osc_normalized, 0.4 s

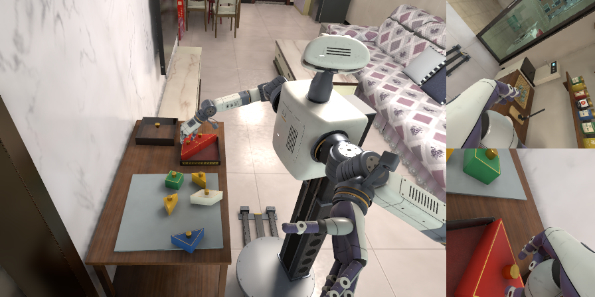R 397 -524 87, 13 -26 -96, 93 36 3, 29, tips 15 16 125, 15 76 126, 6 44 73, -10 38 62, -22 39 58. L 400 528 636, 99 11 -7, 13 -92 36, 96, tips 15 12 123, 21 -106 124, 4 -106 125, -13 -107 122, -28 -104 102. Base. Camera 611 708 1048, -25 -73 -63, -96 29 5

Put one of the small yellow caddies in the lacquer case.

[-0.011, 0.287, 0.208, -0.001, 0.003, 0.192, 0.36, 0.000, 0.000, 0.000, 0.000, 0.000, 0.000, 0.000, 0.000, 0.000, 0.000, 0.007, 0.016, 0.000, 0.000, 0.000, 0.000, 0.000, 0.000, 0.000, 0.000, 0.000, -1.00, 0.000, 0.000, 0.000, 0.000, 0.000, 0.000, 0.000, 0.000, 0.000, 0.000, 0.000, 0.000, 0.000, 0.000, 0.000, 0.000, 0.000, 0.000]
